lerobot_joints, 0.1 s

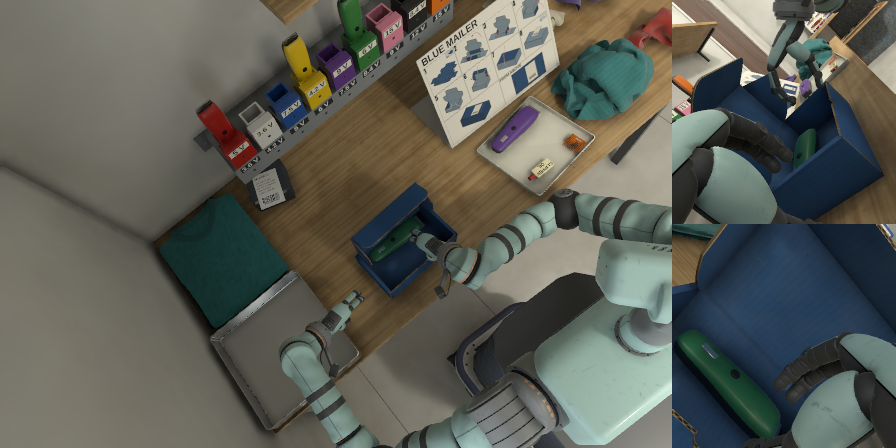R joints 56 2 -63 100 39 -123 115, 432 123 114, 24 3 -97, 96 11 24, 42, tips 12 12 104, 18 67 105, 3 67 105. L joints 7 55 9 94 142 -94 -44, 410 353 119, 13 -40 -91, -28 86 -42, 53, tips 13 -6 105, 18 -72 106, 4 -72 105. Torso joints 259. Base. Camera 146 317 1268, 38 -5 -92, -56 -81 -19
{"right_j1.pos": 56.2, "right_j2.pos": 2.4, "right_j3.pos": -62.7, "right_j4.pos": 99.9, "right_j5.pos": 39.0, "right_j6.pos": -122.5, "right_j7.pos": 114.7, "right_grip.pos": 52, "right_thumb_x.pos": 12.5, "right_thumb_y.pos": 12.0, "right_thumb_z.pos": 104.5, "right_index_x.pos": 17.6, "right_index_y.pos": 66.6, "right_index_z.pos": 105.4, "right_middle_x.pos": 3.1, "right_middle_y.pos": 66.7, "right_middle_z.pos": 105.1, "left_j1.pos": 7.3, "left_j2.pos": 55.1, "left_j3.pos": 8.6, "left_j4.pos": 94.1, "left_j5.pos": 142.1, "left_j6.pos": -94.3, "left_j7.pos": -43.6, "left_grip.pos": 66, "left_thumb_x.pos": 12.9, "left_thumb_y.pos": -6.5, "left_thumb_z.pos": 104.7, "left_index_x.pos": 17.6, "left_index_y.pos": -71.8, "left_index_z.pos": 105.6, "left_middle_x.pos": 3.6, "left_middle_y.pos": -72.0, "left_middle_z.pos": 105.2, "t1.pos": 259.1, "forward.pos": 0.0, "left.pos": 0.0, "turn_left.pos": 0.0}

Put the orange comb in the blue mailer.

{"right_j1.pos": 50.5, "right_j2.pos": 8.5, "right_j3.pos": -60.0, "right_j4.pos": 111.3, "right_j5.pos": 43.1, "right_j6.pos": -128.9, "right_j7.pos": 114.2, "right_grip.pos": 46, "right_thumb_x.pos": 12.5, "right_thumb_y.pos": 13.9, "right_thumb_z.pos": 104.5, "right_index_x.pos": 17.6, "right_index_y.pos": 63.9, "right_index_z.pos": 105.4, "right_middle_x.pos": 3.1, "right_middle_y.pos": 64.6, "right_middle_z.pos": 105.1, "left_j1.pos": 7.5, "left_j2.pos": 55.1, "left_j3.pos": 8.5, "left_j4.pos": 94.0, "left_j5.pos": 141.9, "left_j6.pos": -94.3, "left_j7.pos": -43.6, "left_grip.pos": 66, "left_thumb_x.pos": 12.8, "left_thumb_y.pos": -6.4, "left_thumb_z.pos": 103.8, "left_index_x.pos": 17.6, "left_index_y.pos": -71.7, "left_index_z.pos": 105.7, "left_middle_x.pos": 3.7, "left_middle_y.pos": -72.8, "left_middle_z.pos": 105.2, "t1.pos": 259.3, "forward.pos": 0.0, "left.pos": 0.0, "turn_left.pos": 0.0}
